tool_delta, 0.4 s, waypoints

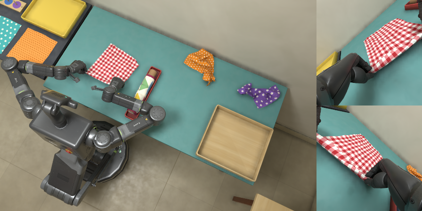R -263 1589 594, -2 99 10, 29 -9 95, 0, tips 15 38 126, 22 51 126, 4 48 126, -13 47 122, -28 49 109. L -478 1588 694, 9 99 5, -54 9 -84, 0, tips 15 -41 125, 22 -52 126, 4 -47 125, -12 -47 121, -28 -49 109. Base. Camera 1626, 1 96 28, 100 -1 0

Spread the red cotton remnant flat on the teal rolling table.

R498504493500500503501t501518494i498490496m500496498r500500500l500501500 L501491494500500503500t501488496i499508497m500504498r500500500l500500500
